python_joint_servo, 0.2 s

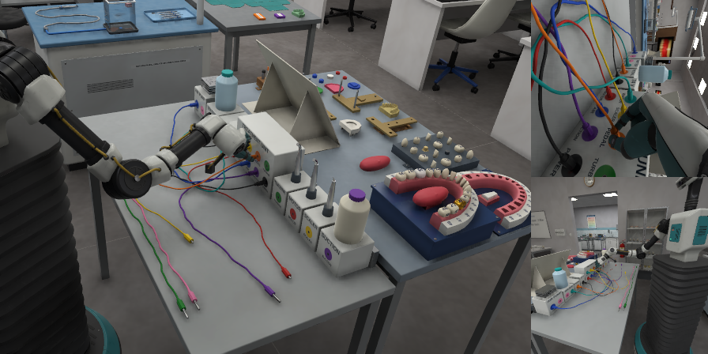R joints 18 35 83 59 -50 -91, 587 -433 114, 65 -33 -69, 45 89 0, 2, tips 17 35 124, 16 59 126, 6 45 63, -10 43 56, -22 42 51. Torso joints 430. Base. Camera -632 -1171 1022, 72 40 -57, 53 -84 9
arm.servo_j([0.311, 0.603, 1.443, 1.029, -0.876, -1.583])
arm.gripper.move(0.002)
arm.move_thumb(0.017, 0.035, 0.124)
arm.move_index(0.016, 0.059, 0.126)
arm.move_middle(0.006, 0.045, 0.063)
arm.move_ring(-0.010, 0.043, 0.056)
arm.move_little(-0.022, 0.042, 0.051)
torso.move(0.430)
base.move(0.000, 0.000, 0.000)

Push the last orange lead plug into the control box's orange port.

arm.servo_j([0.320, 0.602, 1.431, 1.033, -0.878, -1.591])
arm.gripper.move(0.000)
arm.move_thumb(0.017, 0.046, 0.121)
arm.move_index(0.018, 0.048, 0.122)
arm.move_ring(-0.010, 0.043, 0.055)
